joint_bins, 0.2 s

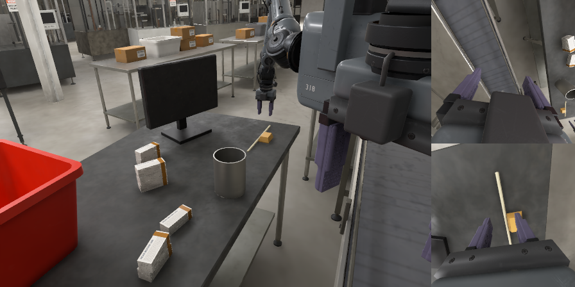R joints 38 139 -135 115 -4 11 25, -168 -583 123, 0 0 -100, -53 85 0, 50. L joints 142 -4 130 76 74 57 -150, 531 408 490, 0 0 -100, 0 -100 0, 94. Torso joints 560. Camera 753 513 658, -44 -78 -45, -86 50 -3

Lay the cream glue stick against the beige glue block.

done
